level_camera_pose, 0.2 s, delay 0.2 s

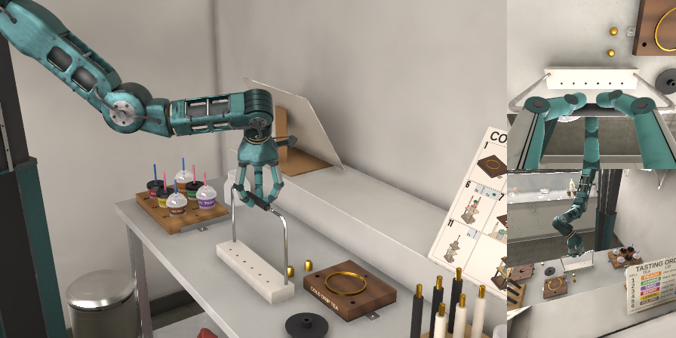R -4 545 1214, 0 100 0, 1 0 -100, 20, tips 0 -16 150, 14 8 150, -19 11 152. Base. Camera 736, -1 36 93, 100 3 0
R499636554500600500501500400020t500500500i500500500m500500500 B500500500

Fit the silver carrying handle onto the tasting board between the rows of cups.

R491630566500600500501500400005t500504498i495497497m511493494
